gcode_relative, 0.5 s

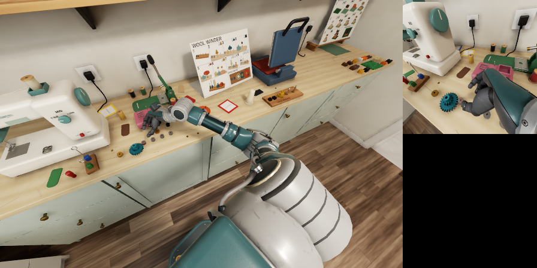R 571 -132 71, 7 67 -74, 99 -10 1, 22, tips 15 21 124, 15 72 126, 6 44 74, -10 40 66, -21 39 60. Base. Camera 108 -54 574, 45 -40 -80, -66 -75 0

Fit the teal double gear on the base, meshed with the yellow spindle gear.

G91 G1 X-3.3 Y30.8 Z-0.1 A0.0 B-0.1 C5.4 S21.4
